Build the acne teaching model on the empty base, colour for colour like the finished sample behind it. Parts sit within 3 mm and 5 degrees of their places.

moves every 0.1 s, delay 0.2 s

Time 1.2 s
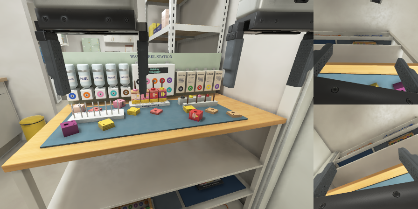C520 R545513307500600500400500495110e592482258 L478514299500600500400500495110e420479261 E497520

hold
R500498500 L500498500
R500494500e500494500 L500494500e500494500
R500488500e500487500 L500488500e500487500
R500483500e501481500 L500483500e500481500
R500478500e500479500 L500478500e500479500
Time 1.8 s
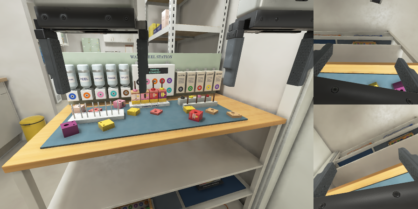C520 R545512307500600500400500495110e592482258 L478514299500600500400500495110e421479261 E497520

R500473500e498478500 L500473500e502478500
R500474500e498478501 L500474500e502479500
R500477500e499479500 L500477500e501479500
R500481500e500480500 L500481500e500479500
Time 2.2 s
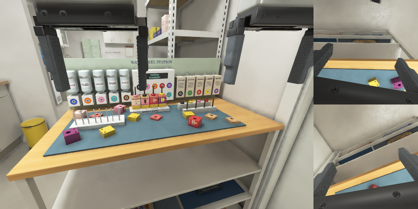C520 R545511307500600500400500495110e592482258 L478512299500600500400500495110e421479261 E497520

R500481500e500480500 L500481500e500480500
R500481500e501480500 L500481500e499480500
R500480500e500479500 L500480500e499479500
R500479500e500479500 L500479500e500479500
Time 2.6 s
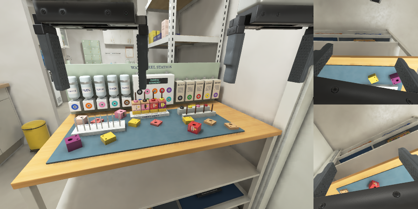C520 R545511307500600500400500495110e592482258 L478512299500600500400500495110e421479261 E497520

R500479500e500479500 L500478500e500479500
R500479500e500479500 L500479500e500479500
R500480500e500479500 L500480500e500479500
R500480500e500479500 L500480500e500479500
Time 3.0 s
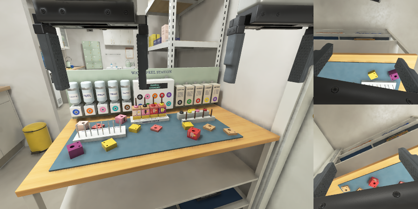C520 R545511307500600500400500495110e592483258 L478512299500600500400500495110e421480261 E497520

R500480500e500479500 L500480500e500479500
R500480500e500479500 L500480500e500479500
R500479500e501479500 L500480500e500479500
R500481500e502480500 L500481500e499479501
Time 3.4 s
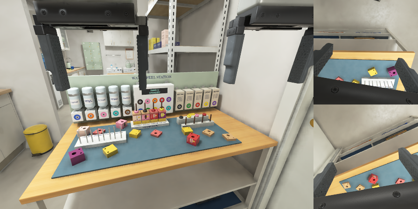C520 R545511307500600500400500495110e592483258 L478512299500600500400500495110e421480261 E497520

R500487500e503482500 L500486500e498482501
R500493500e502489500 L500493500e498489500
hold
hold
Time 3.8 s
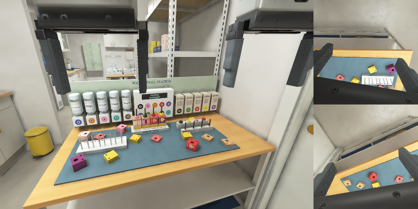C520 R545513307500600500400500495110e593482258 L478514299500600500400500495110e420479261 E497520

hold
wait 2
R500500500 B500500495
B500500481
R501500500 B500500462
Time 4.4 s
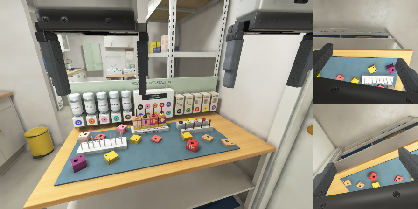C520 R545513307500600500400500495110e593482258 L478514299500600500400500495110e421479261 E497520

L502500500 B500500449
B500500447
B500500457
B500500474
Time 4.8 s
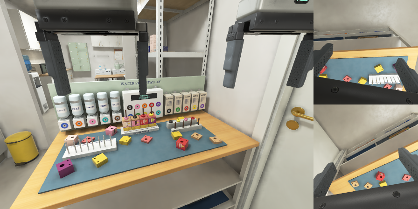C520 R545513307500600500400500495110e593482256 L478514299500600500400500495110e421479263 E497520

B503500491
L498500500 B511500497
R499500501 B524500495
B537500490
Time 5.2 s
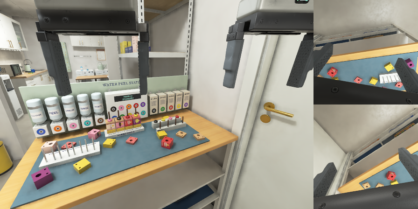C520 R545513307500600500400500495110e593482259 L478514299500600500400500495110e420479262 E497520

B547499486
B555499483
B561499481
B565499481
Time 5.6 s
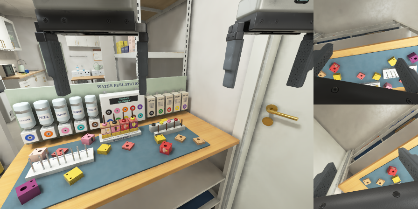C520 R545513307500600500400500495110e593482261 L478514299500600500400500495110e421479265 E497520

L500500501 B566499481
B564499481
B559499482
B552499484
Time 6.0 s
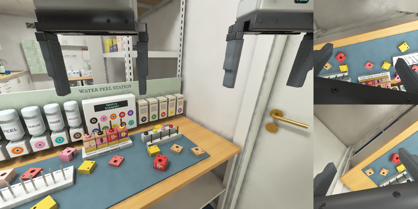C520 R545513307500600500400500495110e593482261 L478514299500600500400500495110e421479265 E497520

B542499487
B531500490
B519500494
hold
